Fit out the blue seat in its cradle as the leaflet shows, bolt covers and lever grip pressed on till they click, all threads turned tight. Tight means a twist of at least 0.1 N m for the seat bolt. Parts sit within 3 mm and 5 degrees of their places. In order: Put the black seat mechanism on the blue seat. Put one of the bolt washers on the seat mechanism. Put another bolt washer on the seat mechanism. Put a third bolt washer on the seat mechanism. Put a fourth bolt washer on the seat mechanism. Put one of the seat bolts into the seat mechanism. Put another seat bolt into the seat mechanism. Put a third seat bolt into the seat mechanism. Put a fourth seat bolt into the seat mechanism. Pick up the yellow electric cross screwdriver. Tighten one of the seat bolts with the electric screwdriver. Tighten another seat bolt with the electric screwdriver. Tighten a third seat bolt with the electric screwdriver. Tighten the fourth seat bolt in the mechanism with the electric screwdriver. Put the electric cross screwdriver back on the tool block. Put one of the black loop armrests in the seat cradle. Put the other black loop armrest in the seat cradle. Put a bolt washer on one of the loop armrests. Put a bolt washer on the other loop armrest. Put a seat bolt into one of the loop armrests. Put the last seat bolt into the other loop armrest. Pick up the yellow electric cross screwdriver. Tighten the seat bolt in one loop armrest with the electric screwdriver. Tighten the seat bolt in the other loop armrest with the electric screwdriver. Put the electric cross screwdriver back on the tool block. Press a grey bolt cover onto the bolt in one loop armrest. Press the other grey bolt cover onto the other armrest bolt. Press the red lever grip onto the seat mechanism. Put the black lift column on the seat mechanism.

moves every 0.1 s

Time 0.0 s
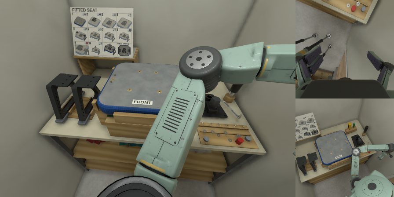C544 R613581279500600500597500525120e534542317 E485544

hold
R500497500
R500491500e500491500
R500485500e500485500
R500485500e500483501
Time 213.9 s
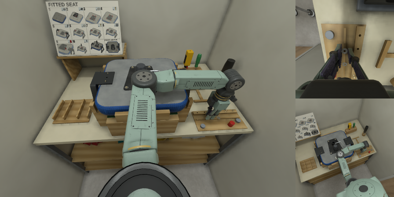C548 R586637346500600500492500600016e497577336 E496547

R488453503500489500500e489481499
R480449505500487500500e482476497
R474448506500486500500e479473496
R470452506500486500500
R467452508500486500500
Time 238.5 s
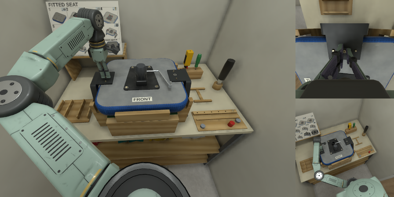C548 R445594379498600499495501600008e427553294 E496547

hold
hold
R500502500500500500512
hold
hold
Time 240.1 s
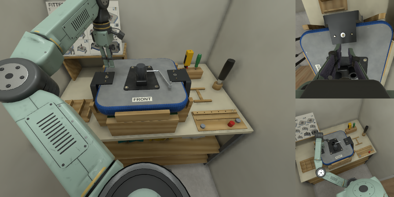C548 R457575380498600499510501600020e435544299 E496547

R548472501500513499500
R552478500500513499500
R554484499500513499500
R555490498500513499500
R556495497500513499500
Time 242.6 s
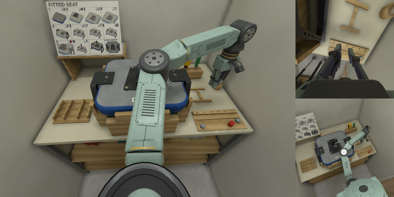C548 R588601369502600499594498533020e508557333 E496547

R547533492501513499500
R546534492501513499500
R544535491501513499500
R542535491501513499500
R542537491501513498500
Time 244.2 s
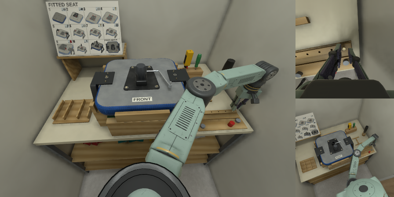C548 R630638360505600500599495488020e544576323 E496547

R499513500
R500511500
R501507500
hold
hold
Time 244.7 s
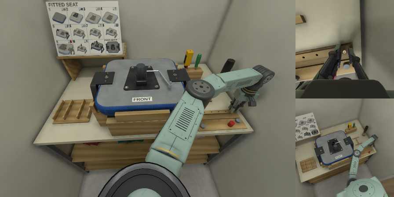C548 R630643360505600500599495488020e544578323 E496547

hold
R500500500500500500488
hold
hold
hold
hold
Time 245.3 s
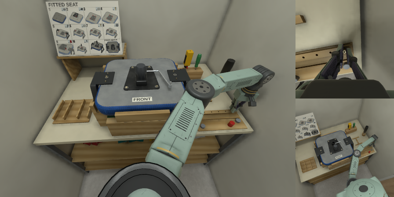C548 R630643360505600500599495488008e544578323 E496547

R500500500500500500497
hold
hold
hold
hold
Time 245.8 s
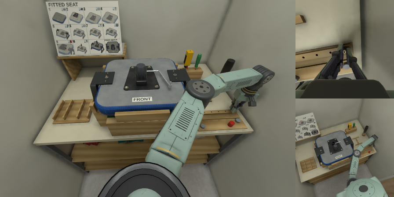C548 R630643360505600500599495488007e544578323 E496547

R500494500
R498486500
R492476502500499500500
R484470505
R473464508500498500500
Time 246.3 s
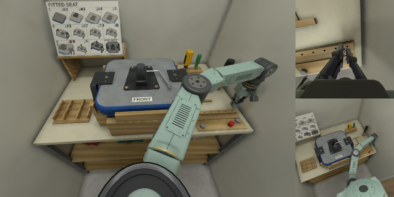C548 R626632361505600501599495489007e540574325 E496547

R465461509500497500500
R460461511
R458462511499498501500
R457464511499497501500
R456464512
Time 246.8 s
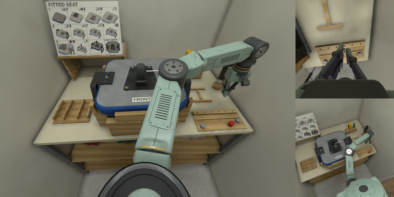C548 R605613366505600501600495494007e521563332 E496547

R455466512500497500500
R454467513
R454469512499497500500
R453470512
R451471513499497501500
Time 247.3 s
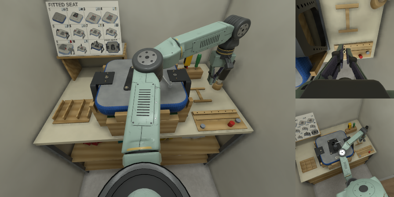C548 R581596373506600501600494498007e501555333 E496547

R451474514
R451476514500497500500
R449479514500497500500
R447483514
R447487514500498501500
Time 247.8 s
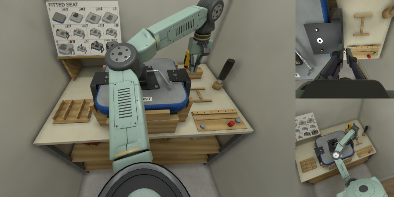C548 R555586380505600501600494502007e483550330 E496547

R450494513500498501500
R455500512500498500500
R466504509499498500500
R479504506
R492503502
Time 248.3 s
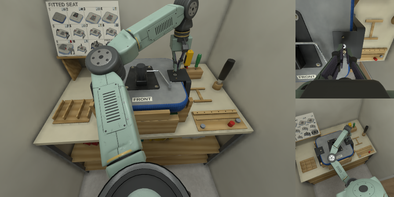C548 R538586384506600501600494505007e470551326 E496547

hold
hold
R500500500
R500501500
R500504500501500502500
R501508499501500503500
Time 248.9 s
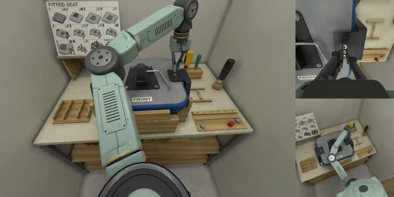C548 R537587384504600502600496505007e470551326 E496547

R502510499500500503500
R501510499
R500509500500500501500
R499507500
R499505500
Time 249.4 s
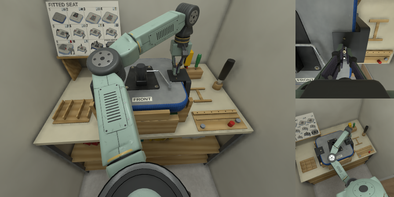C548 R538591384501600502600499505007e470552327 E496547

R499504500
R500504500
R501505500
R501506500
R500506500
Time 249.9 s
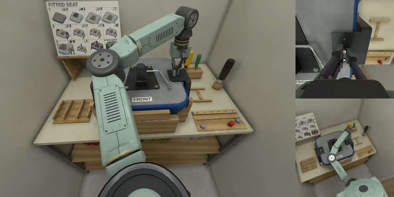C548 R538594384501600502600499505007e469553327 E496547

hold
R500501500
hold
hold
R500500500500500500513
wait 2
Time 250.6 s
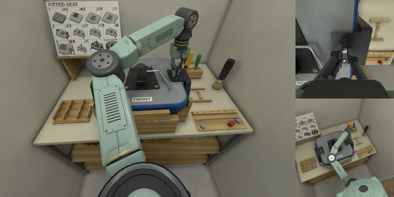C548 R538594384501600502600499505013e469554327 E496547

hold
hold
hold
R500497500
R500492500
R502487504502500500540
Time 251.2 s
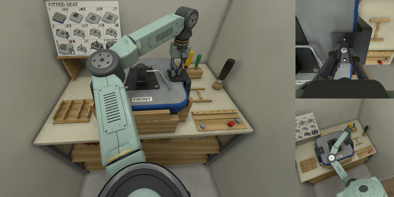C548 R538593384501600502600499505020e469553327 E496547

R506484513505499501540
R511486525510499501540
R516492537514499502540
R519496546516499502539
R522498549517499502500
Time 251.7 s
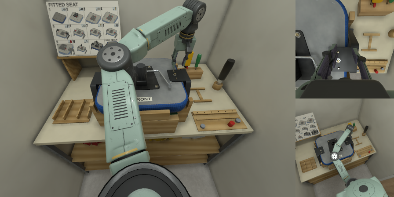C548 R544587398499598519600500507048e479549329 E496547

R520499547517499502500
R518499542516499501500
R514499533513500501500
R510500523509500501500
R505501514
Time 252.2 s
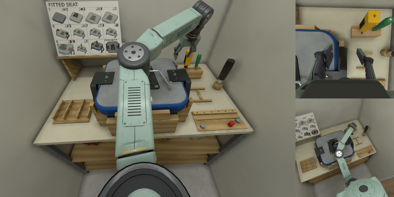C548 R552587417496591540600501508070e491550331 E496547

R502501506502500500500
hold
hold
B501499500
B505494500
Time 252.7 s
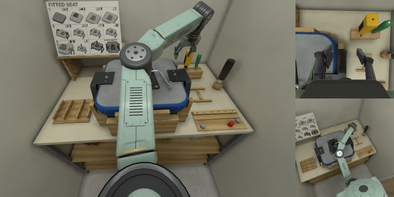C548 R552587419496591542600501508070e492550331 E496547

B513486500
B522477500
R502502501500500500500 B530469500
B534464500
B533465500
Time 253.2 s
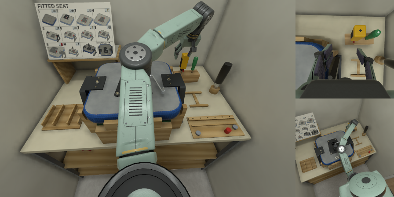C548 R553587419496591542600500508070e493550333 E496547

B530468500
B523475500
B514485500
hold
hold
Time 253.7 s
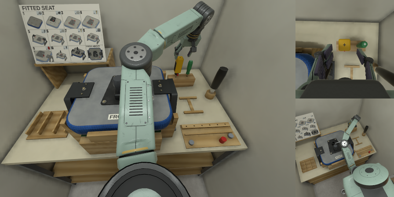C548 R553587419496591542600501508070e491550331 E496547

hold
hold
hold
hold
hold
R500504502
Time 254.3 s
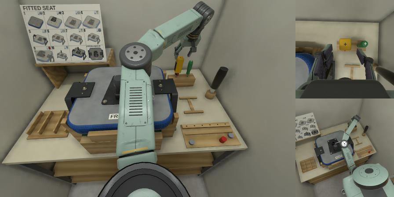C548 R553587419496591542600500508070e492550331 E496547

R500510504
R500519508
R500525511
R500530512
R500530512
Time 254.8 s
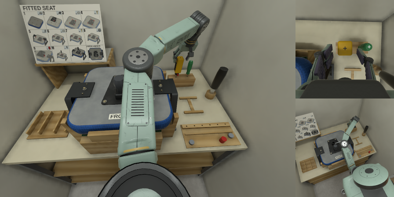C548 R552597423496591542600500508070e493555333 E496547

R500527512
R499522510
R499517508
R500512505
R500506503
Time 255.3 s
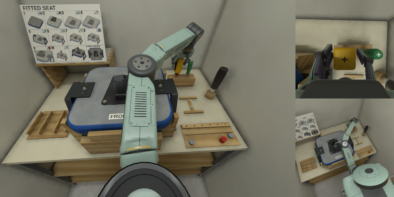C548 R552608427496591542600500508070e495561334 E496547

hold
hold
R500500500500500500460
R500500500500500500460
R500500500500500500460
R500500500500500500460
